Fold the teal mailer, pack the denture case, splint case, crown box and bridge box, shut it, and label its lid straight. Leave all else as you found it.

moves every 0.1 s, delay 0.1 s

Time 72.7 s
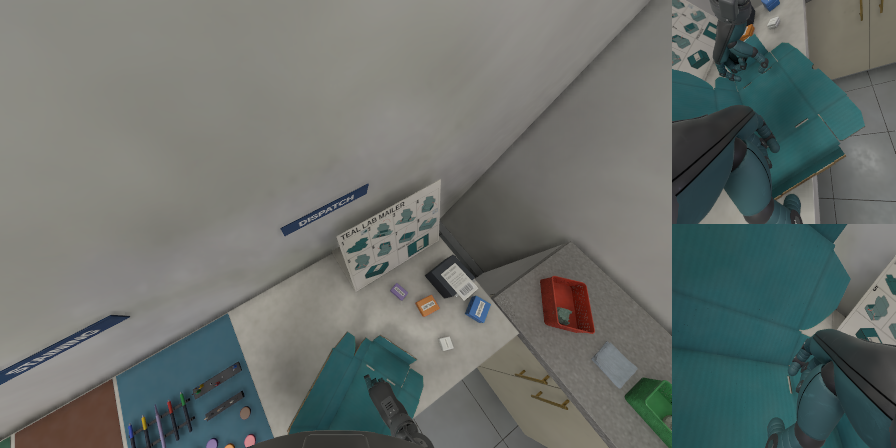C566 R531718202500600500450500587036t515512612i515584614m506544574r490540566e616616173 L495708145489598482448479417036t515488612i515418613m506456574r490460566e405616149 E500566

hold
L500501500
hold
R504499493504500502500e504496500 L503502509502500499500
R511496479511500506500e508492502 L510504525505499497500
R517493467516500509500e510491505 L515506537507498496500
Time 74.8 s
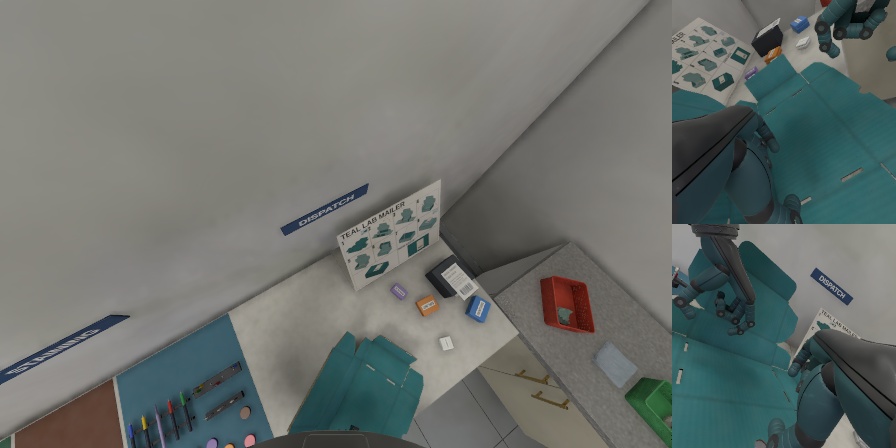C566 R548712166478588541458453578035t515512612i515582613m506544574r490540566e614614167 L505716172500600500450500414036t515488612i515418613m506456574r490460566e411626157 E500566

R499537502 L501529501
R497529503 L501521500
R493520504 L500514500
R490512506
R490506506 L499505500500499500500t501500500
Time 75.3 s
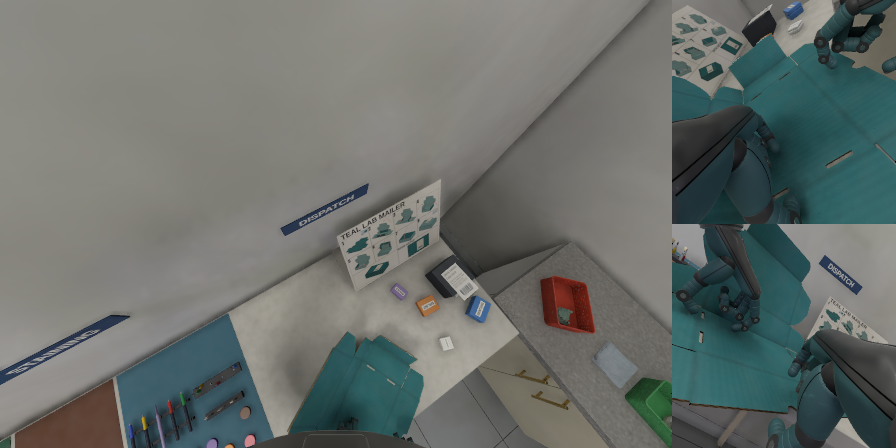C566 R547729168478588542459453578035t515512612i515582613m506544574r490540566e602624167 L506729172500600500450500414036t514488612i515418612m506456574r490460566e417631160 E500566

R495502504500499499500 Li501501500
hold
Li501502501
R500499500 Lt502500501
R500497501 L499505500
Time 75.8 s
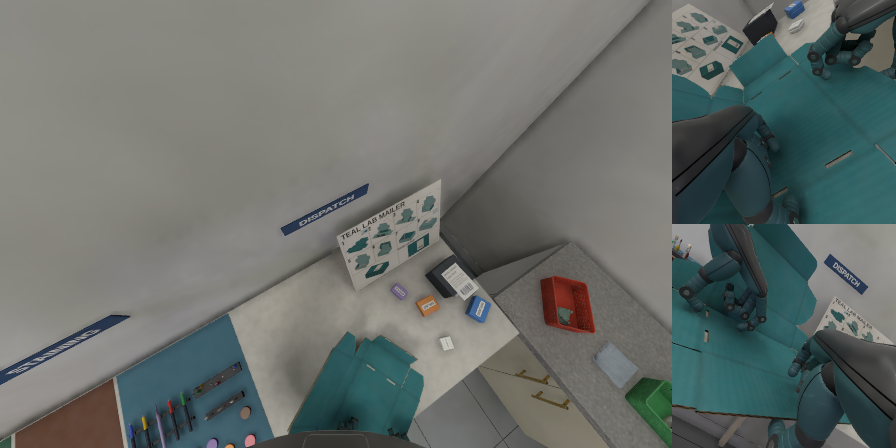C566 R544730170478588542457453577035t515512612i515582613m506544574r490540566e601626167 L506730172500600500451500413036t514488611i515417612m506456574r490460566e418631160 E500566

R499492501 L499508500
R498487502 L499509500
R497484502 L499509500
R498486502 Lt503500502i501503502
Rt501501499
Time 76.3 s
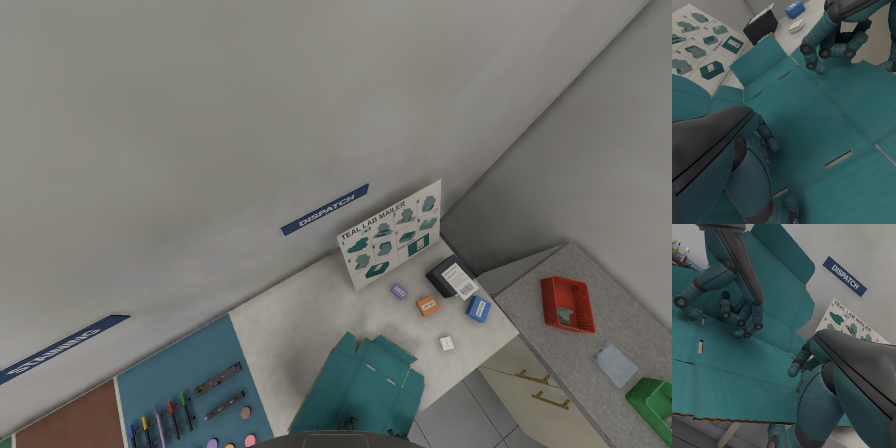C566 R543726170478588541457453577037t514511612i515582613m506544574r490540566e605623167 L506730172500600500451500413037t514488611i515417612m506456574r490460566e418631160 E500566

L499509500
Lt504500502
Rt501502499
R499494501t501503499 Li501503502
R496484503
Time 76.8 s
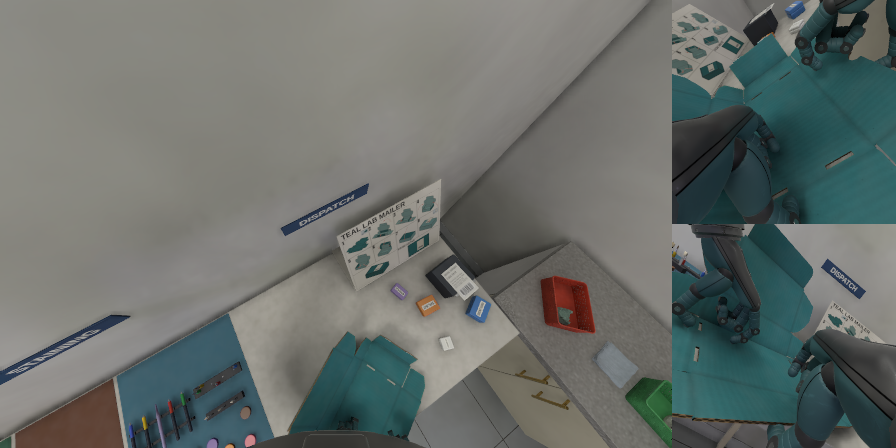C566 R543724171478588542457453577037t515510612i515582613m506544574r490540566e606622167 L506729172500600501451501413037t514489611i515418612m506456574r490460566e418631160 E500566

R493477505 Lt505499503
R489476507
R485479509t501503498 Li501502503
R482483511 Li501502502
R480489513
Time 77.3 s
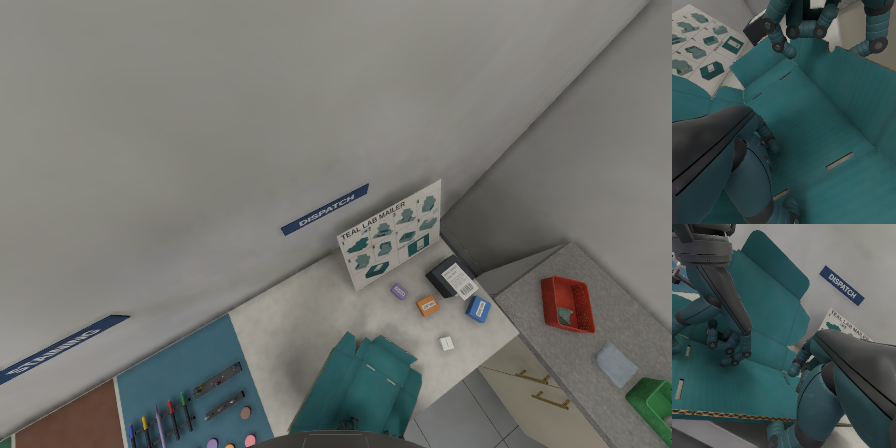C566 R537715174478588542457453577036t515511612i515582613m506544574r490540566e611618168 L506729173500600501451500413037t514489612i515419613m506456574r490460566e418631160 E500566

R478495514 Lt506498502
R477500514
R477505515 Lt506497502
R479510515 Li502501502
R480515513t502501500 Lt507497502
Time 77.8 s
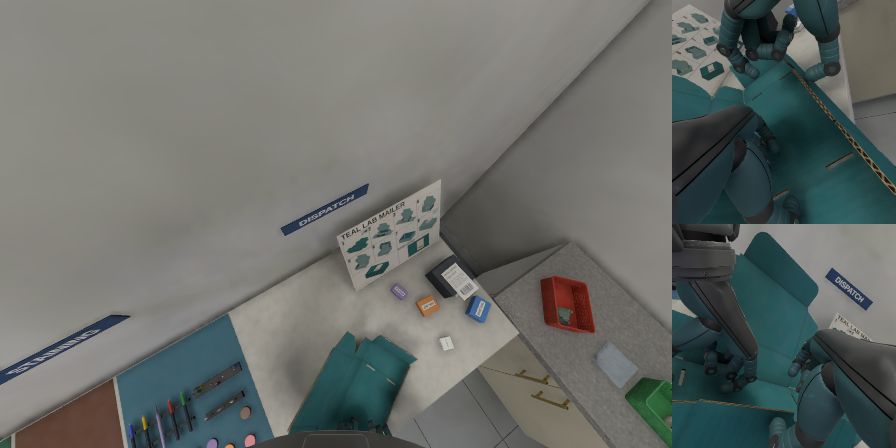C566 R527714180478588541457453577035t514513611i515582613m506544574r490540566e609620168 L506729173500600501451500413037t514489612i515419613m506456574r490460566e418631160 E500566

R488512508t502501500
R501500500
R514490493t503501501 Lt506496501i501501501
R520488489t503500501
R523491487
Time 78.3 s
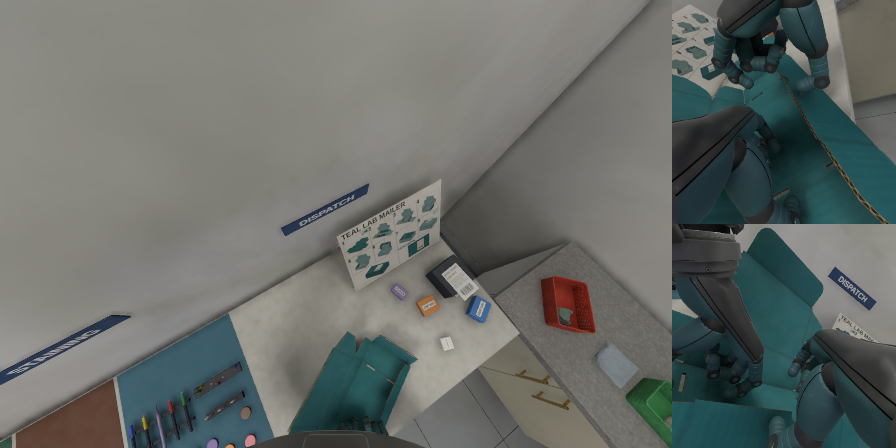C566 R526714181478588541457453577034t515513611i515582613m506544574r490540566e607622168 L506729173500600501451501413037t515489612i516418613m506456574r490460566e418631160 E500566

R524496486t502499501
R524497486
R522496488 Li500502502
R519487489t499500501 L500503499
R516473491t498500500 L500491499t506496502e493498501
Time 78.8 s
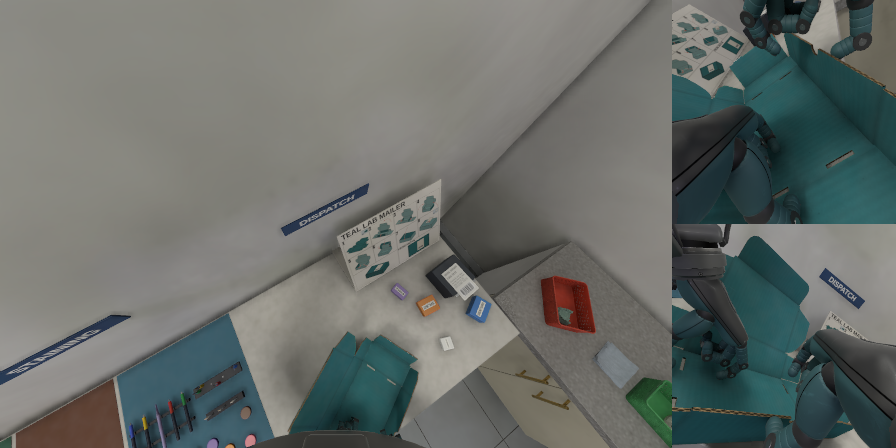C566 R537711175478588541457453577035t517512612i515582613m506544574r490540566e612617168 L506729173500600501450501413036t516488611i515418613m506456574r490460566e418631160 E500566

R511469494 L499477499t504497501e488493497
R504481498 L500467500t498501499i500500499
R500495500 L500471500t495503499
R499501500 L499485500i500499499
hold
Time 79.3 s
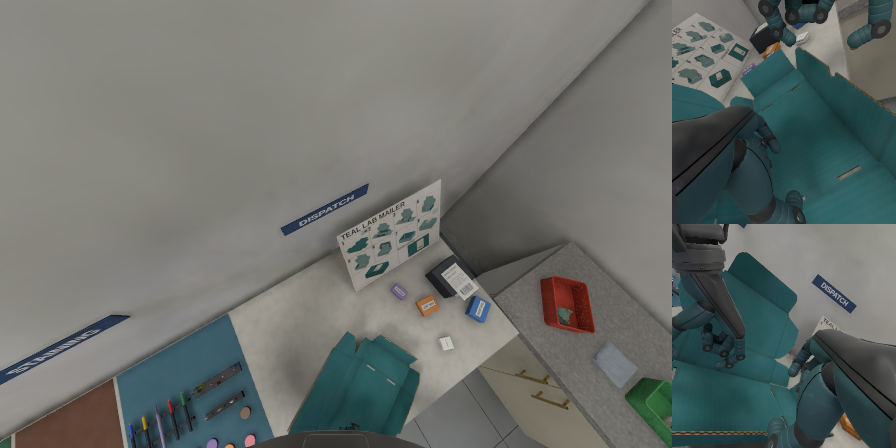C566 R540702172478588541457453577035t515512612i515582613m506544574r490540566e618611169 L506718172500600500450500413034t517487612i516419613m506456574r490460566e413627158 E500566

L500500500
Lt499501500
Li500499500
Lt500504505i500494506m500500509
Lt501512510i503485511m499489531
Lt499519510i505481510m499460547
Lt501519506i505486505m500447540
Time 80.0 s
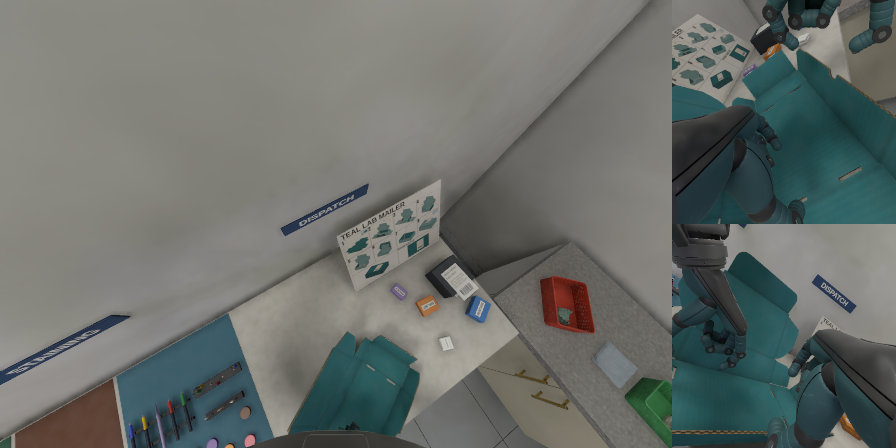C566 R540703172478588542457453577035t515512612i515582613m506544574r490540566e618611169 L506718172500600500450500413051t516496620i517407622m505453595r490460566e412627157 E500566

Li506494502m501450520
Lt501504500i504496500m501471503
Lt499502500m501487500
Lm501495499
hold
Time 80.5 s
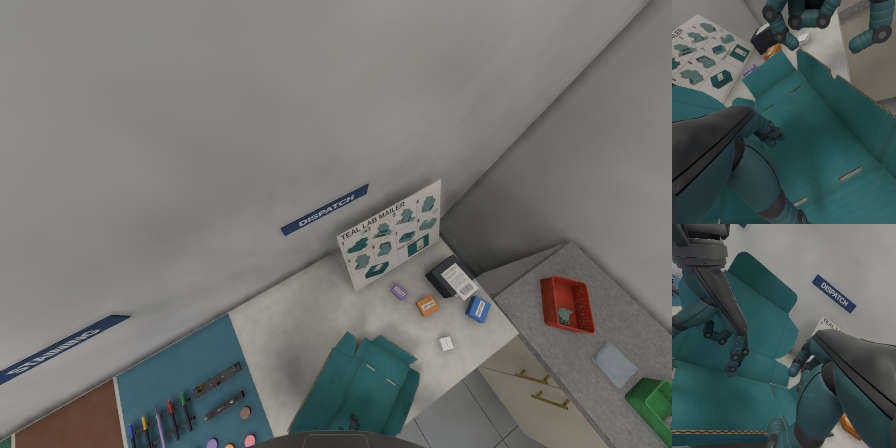C566 R540703172478588542457453577035t515512612i515582613m506544574r490540566e618611169 L506718172500600500450500413096t516511623i524395625m506395626r490460566e412627157 E500566

B500500502
B498503513
B496507530
B493512548
B491516561
B491518567
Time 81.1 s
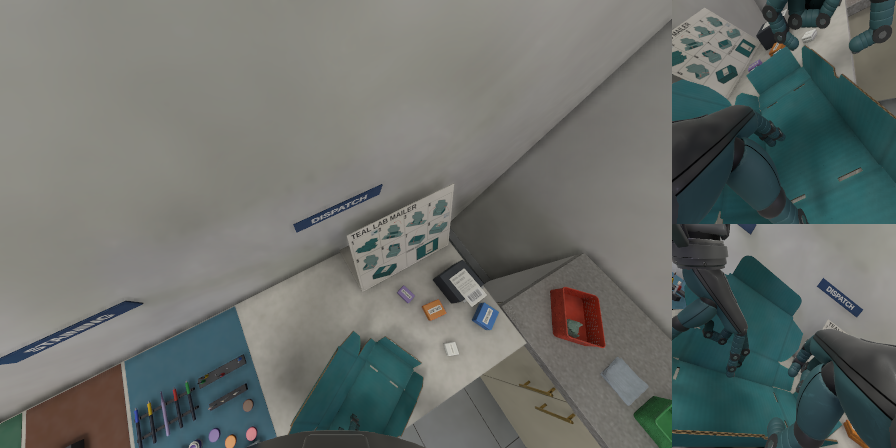C566 R543705174477588541455453576035t515512612i515582613m506544574r490540566e621613173 L509720173500600500453500412096t515512623i524395625m507394625r490460566e416629155 E500566

B492518566
B494516558
B496513545
B498508527
hold
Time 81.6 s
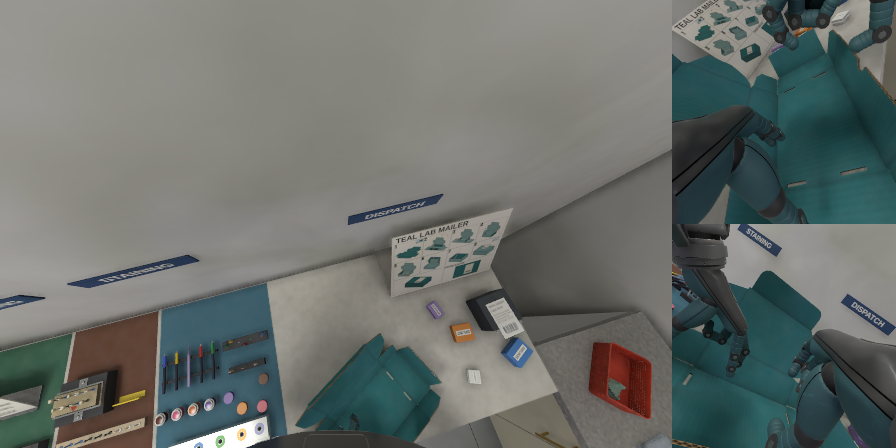C566 R540707174477588541456453577035t515512612i515582613m506544574r490540566e618615172 L506722174500600500452500412096t515512623i524395625m507394625r490460566e412632157 E500566

hold
hold
hold
hold
hold
R497500501500498500500 L499497500499499500500t500496501i500502500m500502500
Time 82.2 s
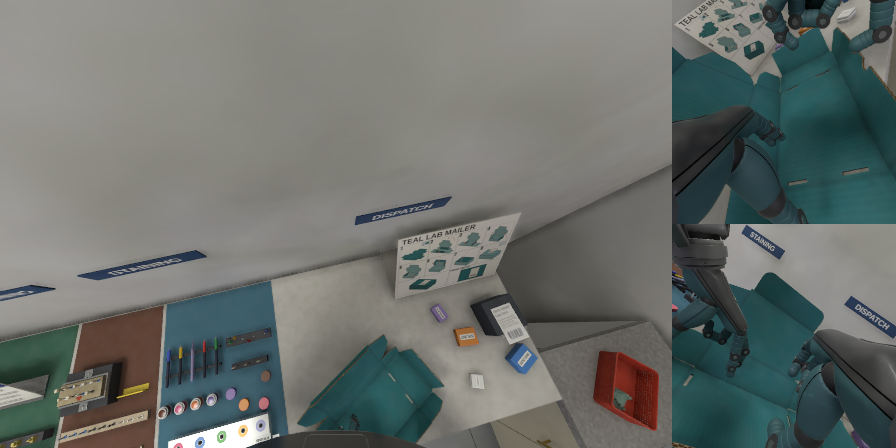C566 R541704175478588541457453577035t515512612i515582613m506544574r490540566e619612172 L507719175500600500451500413096t515512623i524395625m507394625r490460566e413628160 E500566

R481497507499491500500 L490483499492492498500m500504500
R464495514499482499500 L481470497484484495500
R461493520498477498500 L475469496480480493500
R471493521496475496500 L474476497480480492500
R486492522493477492500 L475483497481480491500
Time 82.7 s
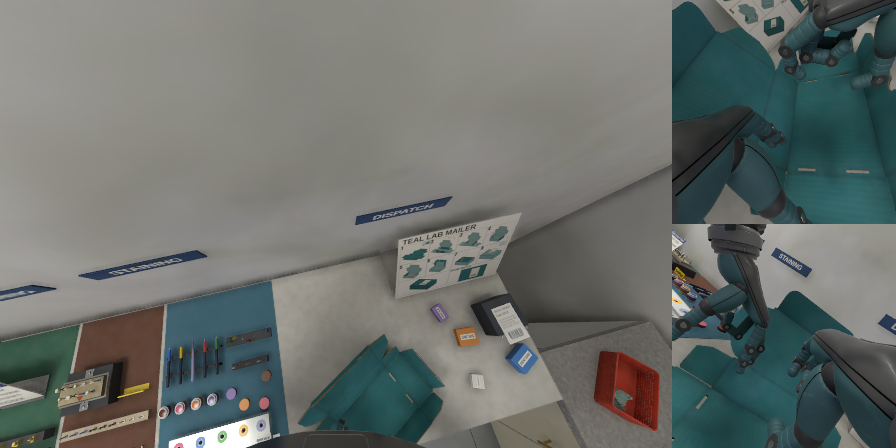C566 R528702180471590533438456565035t515512612i515582613m506544574r490540566e622613176 L499709173509597480470483406094t515508624i523402627m507397625r490460566e405622157 E500566

R495492523491480489500 L475486496481480490500
R506491521489485486500 L475487495483481489500
R515492520489489485500e516476506 L477486495486482488500
R526492518489493484500e516474509 L477484495487482487500e466477515
R537493517489496483500 L476481494487481485500e462477524
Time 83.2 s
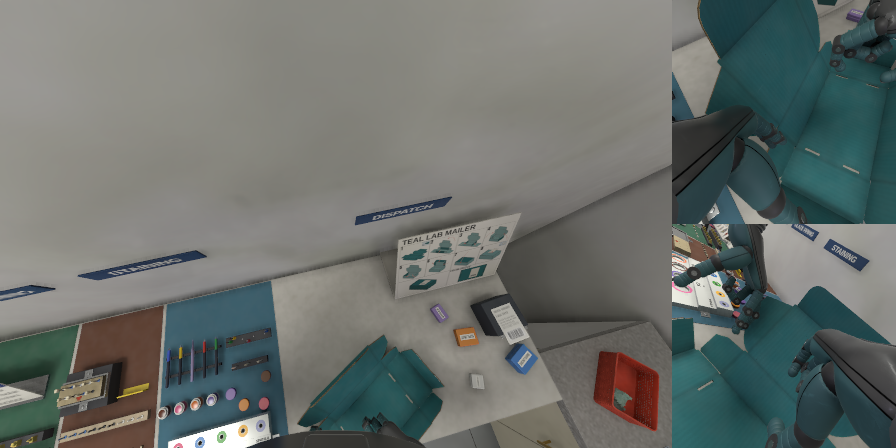C566 R530698190485598510415482550035t515512612i515582613m506544574r490540566e631603184 L488701170538584460495459409094t515508624i523402627m507397625r490460566e389611159 E500566

R534495513492498486500 L474480495487480483500e461475531
R519498506496499493500 L473480493488480482500e464475533
L479484492491484486500e475481525
L490492496495492493500
hold
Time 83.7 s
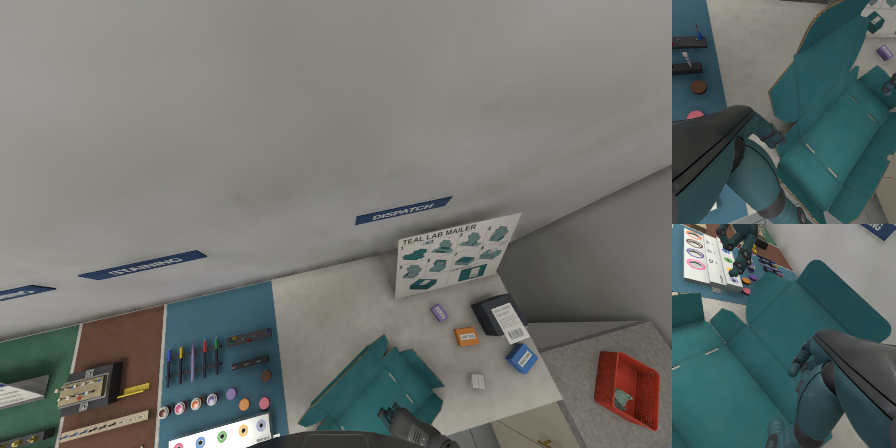C566 R541696194500600500412500548035t515512612i515582613m506544574r490540566e637595191 L478690167569562462508442419094t515508624i523402627m507397625r490460566e371599172 E500566

L501501500
hold
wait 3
R499500500
hold
hold
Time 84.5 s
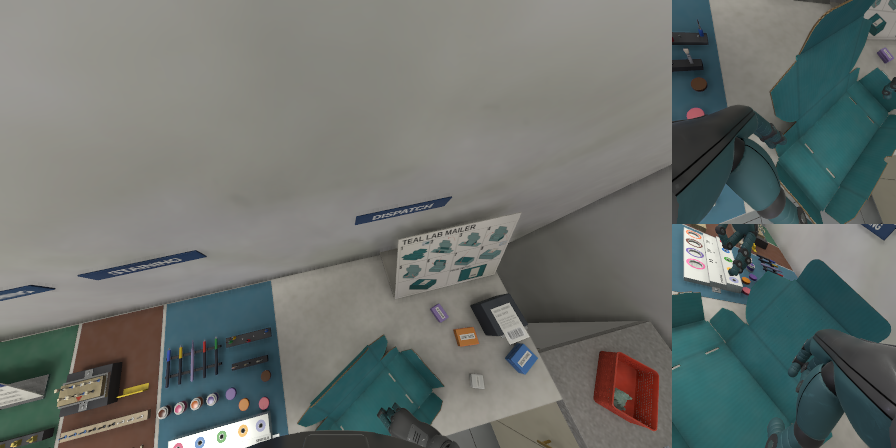C566 R541696194500600500412500548035t515512612i515582613m506544574r490540566e636595191 L478690167570561462508441420094t515508624i523402627m507397625r490460566e371598173 E500566

hold
R500501500
R500506500e500505499 L500505500e500505500
R500514500e500513500 L500513500e500514500
R500522499e500521500 L500522500e500521500
R500526500e499524499 L500527500e501524499
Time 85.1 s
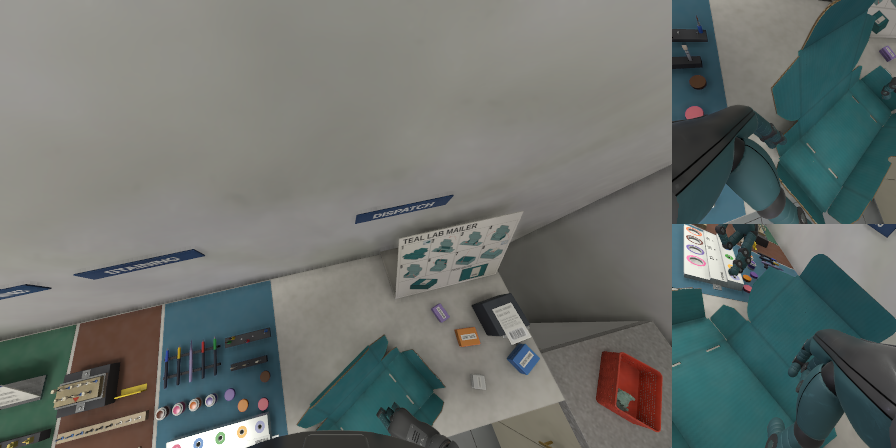C566 R541699193500600500412500548035t515512612i515582613m506544574r490540566e636597189 L478693165570561462508441420094t515508624i523402627m507397625r490460566e370600171 E500566

R500526500e499524499 L500526500e501524499
R500524500e500523499 L500524500e501523500
R500521500e500521500 L500521500e500522500
R500516500e502518501 L500516500e498519501
Re502511502 L500508500e498512501
